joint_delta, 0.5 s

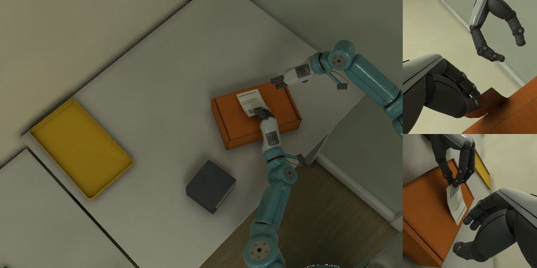R joints 72 36 -36 66 75 -70 -63, 687 -285 920, 37 -9 -93, 37 93 6, 34, tips 15 22 124, 21 71 125, 4 72 125. L joints 68 -9 -89 50 -57 -46 120, 672 -164 880, 80 -35 -49, -45 19 -87, 0, tips 15 -40 124, 21 -51 124, 4 -52 125. Torso joints 234. Base. Camera 304 393 2180, 31 -26 -92, -66 -75 -1

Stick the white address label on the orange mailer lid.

R500500500500500500500499t500500500m500500500 L485505489501467481526500t501494497i499506498m501503499 B500500500
